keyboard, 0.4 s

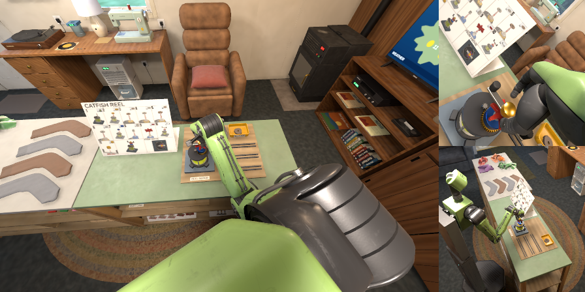R -89 556 406, 4 100 2, -52 0 86, 25, tips 15 20 124, 15 78 125, 6 44 72, -10 40 64. Base. Head -31 56. Camera 759, 0 83 56, 100 0 0

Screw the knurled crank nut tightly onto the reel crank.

> r1 s1 i5 q12 l6 x5 thumb 0 4 0 index 0 -11 0 middle 0 0 -1
